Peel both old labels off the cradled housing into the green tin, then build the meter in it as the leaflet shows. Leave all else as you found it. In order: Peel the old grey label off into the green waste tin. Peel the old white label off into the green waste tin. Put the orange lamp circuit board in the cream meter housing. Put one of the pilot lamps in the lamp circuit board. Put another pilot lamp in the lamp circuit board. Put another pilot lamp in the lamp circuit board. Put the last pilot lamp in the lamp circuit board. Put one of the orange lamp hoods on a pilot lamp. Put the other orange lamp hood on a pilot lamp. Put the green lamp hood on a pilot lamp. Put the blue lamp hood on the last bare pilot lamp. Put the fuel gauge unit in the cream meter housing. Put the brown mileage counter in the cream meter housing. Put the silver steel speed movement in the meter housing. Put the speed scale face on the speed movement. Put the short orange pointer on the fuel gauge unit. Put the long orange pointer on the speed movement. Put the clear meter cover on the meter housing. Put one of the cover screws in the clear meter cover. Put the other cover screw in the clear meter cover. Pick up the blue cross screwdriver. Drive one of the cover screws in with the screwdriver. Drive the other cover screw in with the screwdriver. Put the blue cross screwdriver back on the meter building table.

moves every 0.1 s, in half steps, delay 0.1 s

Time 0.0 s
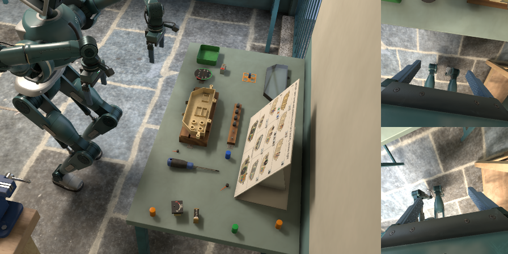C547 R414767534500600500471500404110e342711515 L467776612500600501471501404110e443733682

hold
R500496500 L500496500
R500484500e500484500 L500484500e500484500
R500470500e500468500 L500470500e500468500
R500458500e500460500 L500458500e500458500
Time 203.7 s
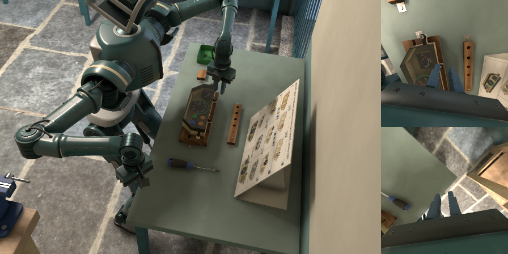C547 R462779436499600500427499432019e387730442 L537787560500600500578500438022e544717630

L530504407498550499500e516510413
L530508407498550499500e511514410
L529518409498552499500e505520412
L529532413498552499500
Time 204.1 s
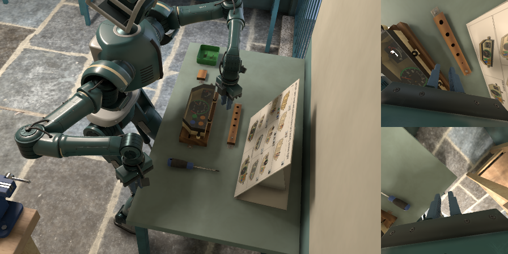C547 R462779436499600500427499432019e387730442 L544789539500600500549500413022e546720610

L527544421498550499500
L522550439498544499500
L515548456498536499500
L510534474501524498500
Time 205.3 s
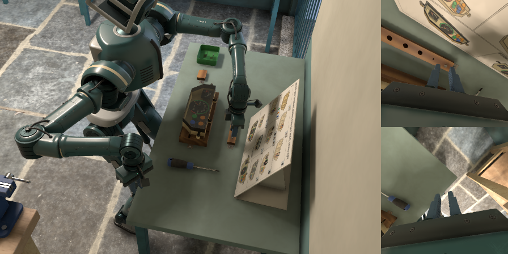C547 R462779436499600500427500432019e387730442 L550802521500600500506500400022e545730593

L496534495
L496536495498500499500
L499528497
L498516499
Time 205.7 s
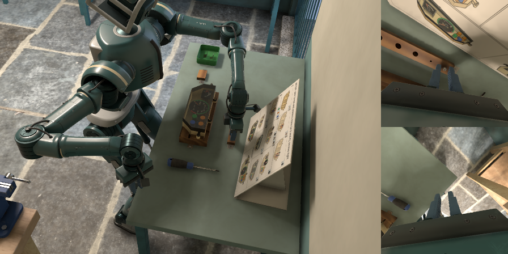C547 R462779436499600500427500432019e387730442 L549809520500600500506500400018e544734592

hold
hold
L500500500500500500496
hold
L500500500500500500496
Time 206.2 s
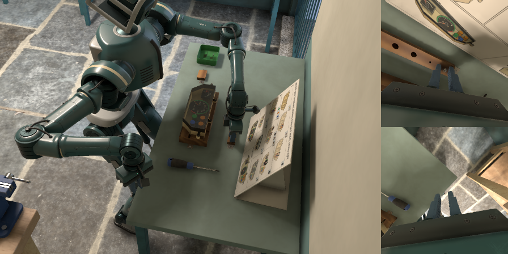C547 R462779436499600500427500432019e387730442 L549810520500600500506500400014e544735592

hold
L500500500500500500497
hold
L500500500500500500497
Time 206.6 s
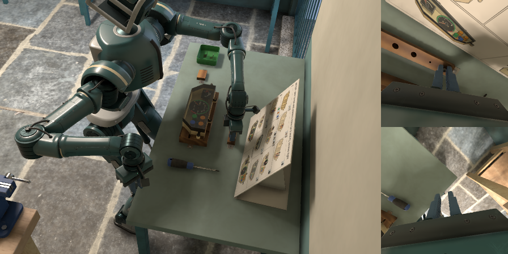C547 R462779436499600500427500432019e387730442 L549810520500600500506500400008e544735592

hold
hold
hold
L500488500
L498474499500502500500
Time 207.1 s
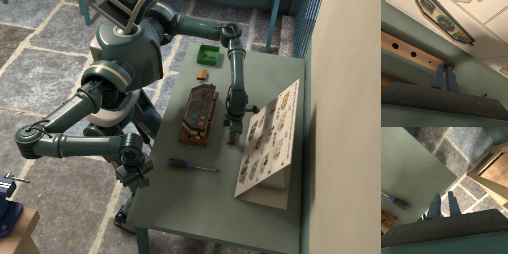C547 R462779436499600500427500432019e387730442 L549809520500600500506500400008e544734592

L492458498500516500500
L483448498500534500500
L475446495500546500500
L472448494500554500500
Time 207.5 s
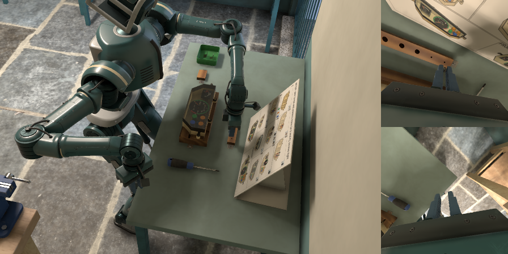C547 R462779436499600500427500432019e387730442 L547800519500600500489500401008e544729593

L467452493501558498500
L463458493501558498500
L459466491500558500500
L456474489500558500500e493482487
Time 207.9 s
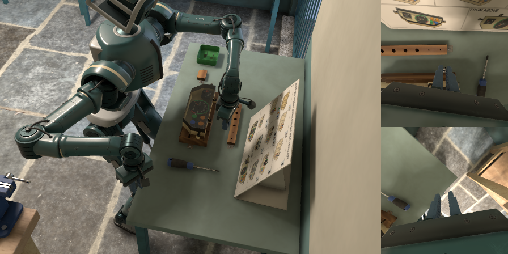C547 R462779436499600500427500432019e387730442 L539789518501600500447500415008e543724592

L451482489500558500500
L447490489500558500500
L443496487500558500500
L441500486500558500500
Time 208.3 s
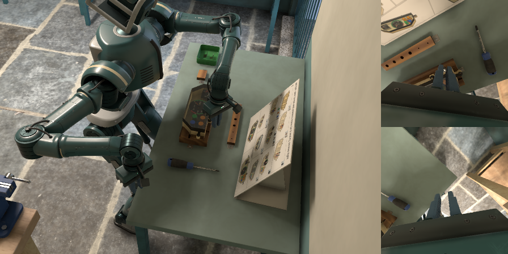C547 R462779436499600500427500432019e387730442 L528786515501600500415500447008e542723588

L442504489500556500500
L448508490500552500500
L464518491500540500500
L480528496500526500500
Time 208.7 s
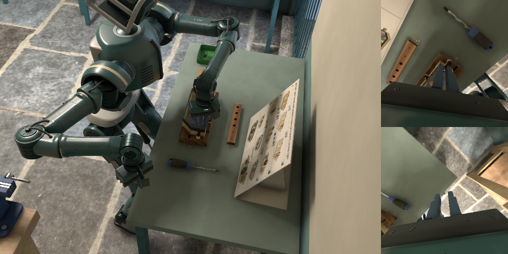C547 R462779436499600500427500432019e387730442 L516787513500600500401500485008e540724583

L492524498
L498516499
L500508500500500500500
hold
